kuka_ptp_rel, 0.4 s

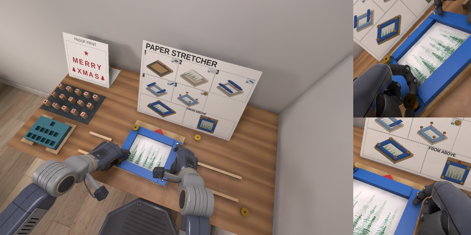R joints -9 -12 -4 100 14 -47 16, 406 -59 846, 0 43 -90, 100 -2 -1, 48, tips 16 4 124, 15 90 124, 6 43 74, -10 40 66, -22 39 59. L joints 2 -26 -10 110 1 -49 -9, 337 127 832, 0 0 -100, -97 25 0, 7, tips 9 -31 107, 28 -61 108, 7 -45 70, -10 -41 62, -22 -40 56. Torso joints 686. Base. Camera 261 -104 1470, 45 12 -88, 33 -94 4

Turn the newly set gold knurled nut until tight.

R: PTP_REL {A1 0.01, A2 0.05, A3 0.01, A4 -0.05, A5 0.03, A6 -0.01, A7 -0.02}
R: GRIP(51.6)
R: SET_index({index_x 0.4, index_y -1.0, index_z 1.1})
L: PTP_REL {A1 0.02, A2 0.06, A3 -0.02, A4 -0.04, A5 -0.01, A6 -0.03, A7 0.01}
L: GRIP(10.3)
L: SET_thumb({thumb_x -4.7, thumb_y 10.5, thumb_z 1.6})
L: SET_index({index_x 4.6, index_y -10.9, index_z 3.0})
